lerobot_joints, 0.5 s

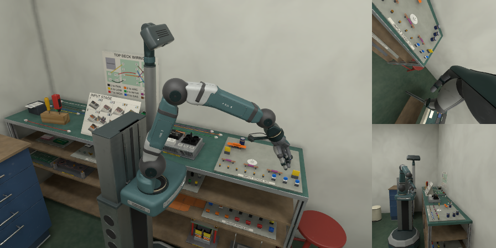R joints -27 9 102 30 -62, 569 229 285, 49 -35 -80, 28 93 -24, 11, tips 15 29 124, 15 65 125, 6 44 74. Torso joints 608. Base. Camera 530 -680 867, -38 81 -45, 89 45 4
{"j1.pos": -26.5, "j2.pos": 9.3, "j3.pos": 101.9, "j4.pos": 30.5, "j5.pos": -62.3, "grip.pos": 11, "thumb_x.pos": 15.0, "thumb_y.pos": 28.5, "thumb_z.pos": 124.4, "index_x.pos": 15.4, "index_y.pos": 64.8, "index_z.pos": 125.4, "middle_x.pos": 6.3, "middle_y.pos": 43.7, "middle_z.pos": 74.3, "t1.pos": 607.9, "forward.pos": 0.0, "left.pos": 0.0, "turn_left.pos": 0.0}

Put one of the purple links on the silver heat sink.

{"j1.pos": -26.7, "j2.pos": 9.3, "j3.pos": 101.9, "j4.pos": 30.5, "j5.pos": -62.1, "grip.pos": 12, "thumb_x.pos": 14.8, "thumb_y.pos": 28.8, "thumb_z.pos": 124.7, "index_x.pos": 15.0, "index_y.pos": 64.7, "index_z.pos": 125.6, "middle_x.pos": 6.2, "middle_y.pos": 43.4, "middle_z.pos": 74.7, "t1.pos": 607.9, "forward.pos": 0.1, "left.pos": 0.0, "turn_left.pos": 14.8}
